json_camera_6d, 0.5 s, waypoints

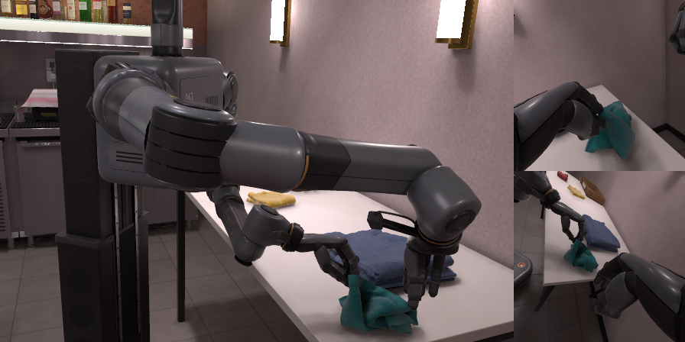R 262 204 773, -5 97 25, 32 -22 92, 30, tips 17 23 124, 26 70 125, 6 70 125, -15 70 121. L 197 235 1003, 47 88 -9, -86 44 -26, 0, tips 17 -43 121, 24 -57 124, 6 -57 123, -13 -53 121. Base. Camera 1367, 4 -97 -25
{"right": {"position": [0.262, 0.204, 0.773], "rotation": [-0.945, -0.125, 0.304, 0.325, -0.222, 0.919], "gripper": 0.030, "thumb": [0.017, 0.023, 0.124], "index": [0.026, 0.070, 0.125], "middle": [0.006, 0.070, 0.125], "ring": [-0.015, 0.070, 0.121]}, "left": {"position": [0.197, 0.235, 1.003], "rotation": [0.192, -0.202, -0.960, -0.860, 0.438, -0.264], "gripper": 0.000, "thumb": [0.017, -0.043, 0.121], "index": [0.024, -0.057, 0.124], "middle": [0.006, -0.057, 0.123], "ring": [-0.013, -0.053, 0.121]}, "base": [0.000, 0.000, 0.000]}

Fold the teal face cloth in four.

{"right": {"position": [0.262, 0.204, 0.773], "rotation": [-0.945, -0.125, 0.304, 0.325, -0.222, 0.919], "gripper": 0.030, "thumb": [0.017, 0.024, 0.124], "index": [0.026, 0.070, 0.125], "middle": [0.006, 0.070, 0.125], "ring": [-0.015, 0.070, 0.121]}, "left": {"position": [0.212, 0.161, 0.986], "rotation": [0.032, -0.045, -0.998, -0.910, 0.411, -0.048], "gripper": 0.000, "thumb": [0.020, -0.058, 0.114], "index": [0.023, -0.045, 0.119], "middle": [0.006, -0.053, 0.121], "ring": [-0.013, -0.053, 0.121]}, "base": [0.000, 0.000, 0.000]}
